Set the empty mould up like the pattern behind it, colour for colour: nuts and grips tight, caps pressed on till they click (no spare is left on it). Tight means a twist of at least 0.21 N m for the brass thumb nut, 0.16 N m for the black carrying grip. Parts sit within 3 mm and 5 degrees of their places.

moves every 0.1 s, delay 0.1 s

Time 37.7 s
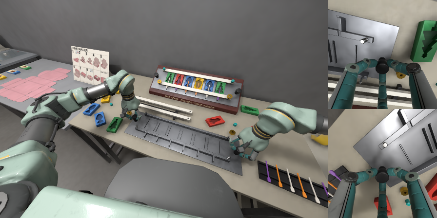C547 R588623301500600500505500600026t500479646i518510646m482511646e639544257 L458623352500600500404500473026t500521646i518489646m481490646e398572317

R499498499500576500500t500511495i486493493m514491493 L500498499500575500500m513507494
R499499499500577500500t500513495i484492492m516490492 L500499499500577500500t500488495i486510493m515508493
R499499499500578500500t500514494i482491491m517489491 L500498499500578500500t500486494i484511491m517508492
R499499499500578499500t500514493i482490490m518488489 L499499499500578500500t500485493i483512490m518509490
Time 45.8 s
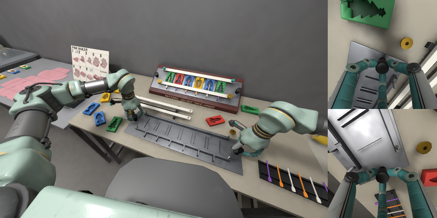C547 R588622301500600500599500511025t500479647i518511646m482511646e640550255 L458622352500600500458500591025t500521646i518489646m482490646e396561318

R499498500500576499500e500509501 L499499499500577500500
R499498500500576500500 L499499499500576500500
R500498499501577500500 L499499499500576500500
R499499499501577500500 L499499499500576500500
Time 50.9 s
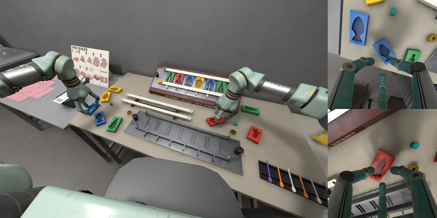C547 R580618346500600500525500403045t500469647i526515646m474515647e620552288 L401606354500600500588500547042t500529646i525485647m475486646e370544290

R500520497 L501498499
R500520498
R500519499
R500513499
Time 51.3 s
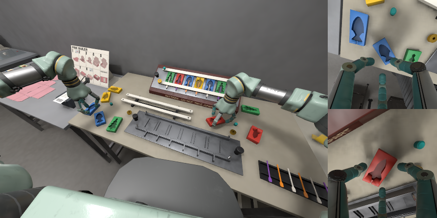C547 R579625346500600500525500403080t500452647i541524646m459524647e619555288 L401606354500600500588500547042t500529646i525485647m475486646e370544290

hold
hold
hold
hold
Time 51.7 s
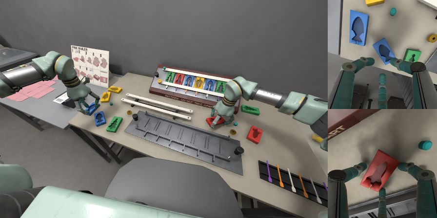C547 R579628346500600500525500403081t500451646i542524646m458524647e619558288 L401606354500600500588500547042t500529646i525485647m475486646e370544290

Rt500509500i493496500m507496500 L501510498t500509500i508496499m493496500
R501500499t500512500i489494500m510494500 L501523498t500517500i515492499m486491500
Rt500511500m510494500 L501533498t500518500i516491500m484491500
Rt500502499i498498499m502498499 L501534498
Rt500505498i496496498m505495498 L501524498i506497500
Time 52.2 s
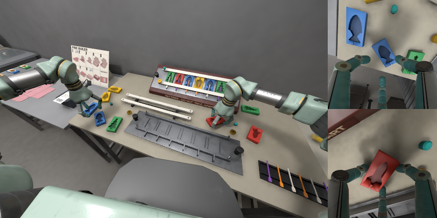C547 R579628346500600500525500403068t500458647i535522647m464522647e619558288 L401612354500600500588500547070t500544646i537478646m463479647e370546291

Ri496495498 L502513499
R501497498t500509499i494494499m507493499 Lm499499500
R501494498m506494499
R501487499i496494499m505494499
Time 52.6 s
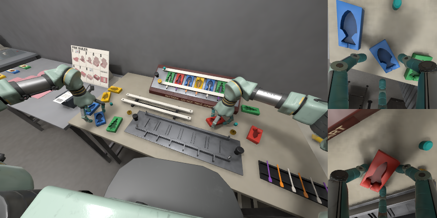C547 R579628346500600500525500403066t500457646i534521646m466521646e619558288 L401618354500600500588500547081t500549646i542475646m458476646e370549291

R499480499 L500498498
R494470498500498500500 L500498498
R485463496500494500500i497493499m503493499
R464465494500487500500
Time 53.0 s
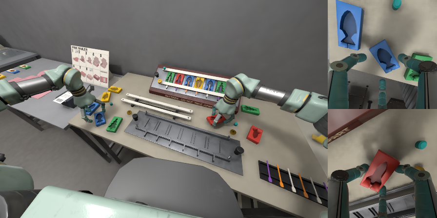C547 R579623345500600500525500403065t500457647i534521646m466521646e619555288 L401618354500600500588500547082t500549646i542475646m458476646e370549291

R443473491500480500500
R426484489500474500500
R420492487500472500500
R418497487500471500500
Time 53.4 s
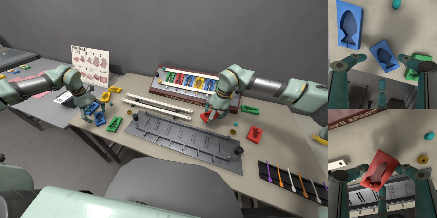C547 R564614344500600500543500410065t500457647i534520646m466520646e613549294 L401618354500600500588500547082t500549646i542475646m458476646e370549291

R418498487500471501500
R417498487500471501500i498493499m502493499
R417498486500471501500
R417499486500471500500
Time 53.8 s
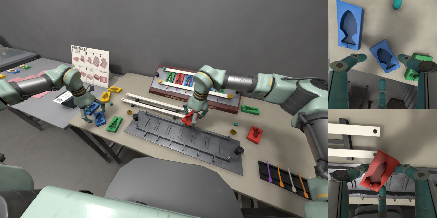C547 R537614340500600500570500428065t500457647i534520646m466520646e598548304 L401619354500600500588500547082t500549646i542475646m458476646e370549291

R420502487500472500500
R431510489500476500500
R446517491500481501500e451516512
R467516493500488501500
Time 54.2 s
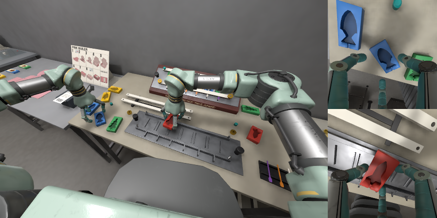C547 R511615337501600500588499453066t500457647i534520646m466520646e576547313 L401619354500600500588500547082t500549646i542475646m458476646e370548291

hold
hold
hold
hold
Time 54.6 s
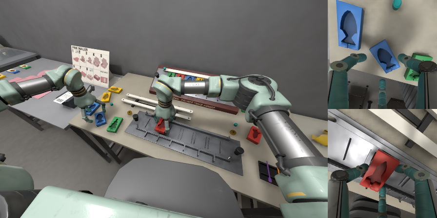C547 R503620336500600500593499463066t500457647i534520646m466520646e569552314 L402619354500600500588500547082t500549646i542475646m458476646e371549291

hold
hold
hold
hold
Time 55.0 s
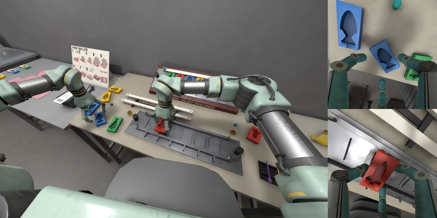C547 R502620336500600500593500463066t500457647i534520646m466520646e569552314 L401619354500600500588500547082t500549646i542475646m458476646e371549291

L500498499
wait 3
L501498498
hold
R501499499 L501504498
R501500498 L502516497
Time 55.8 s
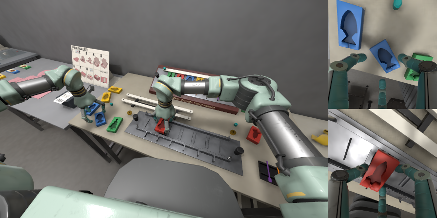C547 R503620336500600500593500463066t500457647i534520646m466520646e569552314 L401619354500600500588500547082t500549646i542475646m458476646e370549291

R501505498 L502524496
R501512498 L502526497
R501517499 L501519498
R501518499501501500500
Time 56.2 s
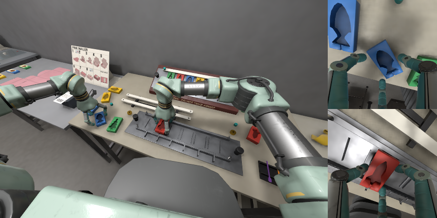C547 R503622335500600500593500463066t500457647i534520646m466520646e569553314 L402627353500600500588500547082t500549646i542475646m458476646e371551291

R501514499
hold
hold
hold
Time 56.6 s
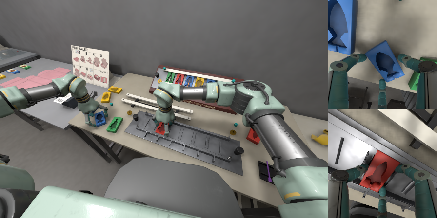C547 R503627335500600500592500462066t500457647i534520646m466520646e569556314 L401628353500600500588500547082t500549646i542475646m458476646e371552292

Rt500507499i499495500m501495500 L501499499t500496500i496502500m504502500
R501498499t500502500i500498500m500498500 L501500499t500488500i490506500m510506500
Rt500499500i501500500m499500500 Lt500488500i490506500m510506500
R501496499t500498500i502501500m498501500 Lt500499500i499501500m501501500
R501489499t500497500i503502500m497502500 Lt500497499i497503499m503503499
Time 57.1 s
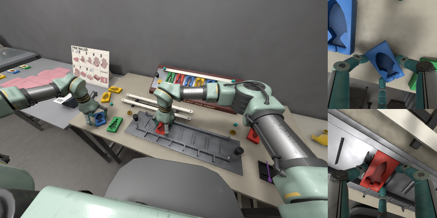C547 R503627335500600500593500462067t500455647i534520646m465520646e569556314 L402629353500600500588500547069t500542647i536478647m464478647e371552292

R502480499 Lt500495498i495505498m505505498
R507466498500502500500i502501500m498501500 L501497498t500494499
R516458496500505500500t500501500i503501500m497501500 L501493498t500491499i493506499m507506499
R538460494500513500500 L501486499i494506499m506506499
